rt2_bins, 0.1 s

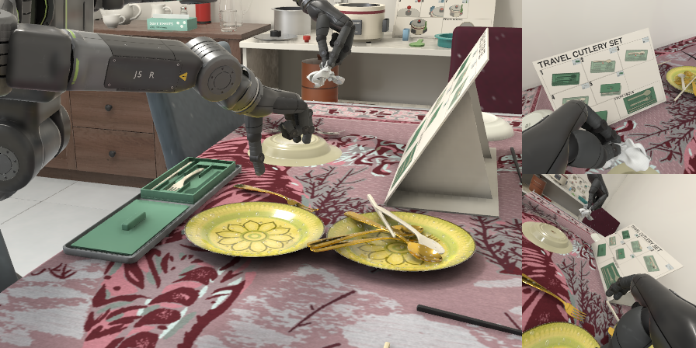R 477 -245 880, 20 23 -95, 65 69 31, 85, tips 15 -5 124, 23 93 125, 6 97 125, -10 41 66, -21 39 59. L 579 151 955, -13 -41 -90, -95 30 0, 0, tips 17 -39 125, 24 -50 126, 6 -45 125, -10 -43 56, -22 -42 51. Base. Camera 479 -1302 1197, -3 95 -32, 100 3 -1

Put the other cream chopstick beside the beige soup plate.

0 137 133 125 126 131 116 84 128 131 128 128 124 128 128 124 128 128 128 128 128 128 128 128 128 128 128 128 128 255 128 128 128 128 128 128 128 128 128 128 128 128 128 128 128 128 128 128
